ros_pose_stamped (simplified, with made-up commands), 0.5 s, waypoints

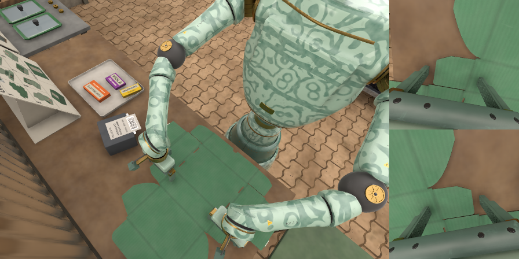R 552 -148 14, 0 4 -100, 0 -100 -4, 102. L 554 149 14, 0 -3 -100, -1 -100 3, 101. Base. Camera 712 98 773, -42 -31 -85, -68 73 7
right_pose: {position: {x: 0.5517, y: -0.1483, z: 0.0143}, orientation: {x: -1.000, y: 0.001, z: 0.001, w: 0.019}}
right_gripper: {position: 0.1019}
left_pose: {position: {x: 0.5540, y: 0.1495, z: 0.0136}, orientation: {x: 1.000, y: -0.006, z: 0.002, w: 0.013}}
left_gripper: {position: 0.1009}
base: {forward: 0.0000, left: 0.0000, turn_left: 0.000}

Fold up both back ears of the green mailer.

right_pose: {position: {x: 0.5522, y: -0.1364, z: 0.0112}, orientation: {x: -1.000, y: 0.003, z: 0.004, w: 0.007}}
right_gripper: {position: 0.0830}
left_pose: {position: {x: 0.5545, y: 0.1380, z: 0.0102}, orientation: {x: 1.000, y: -0.005, z: -0.001, w: 0.002}}
left_gripper: {position: 0.0823}
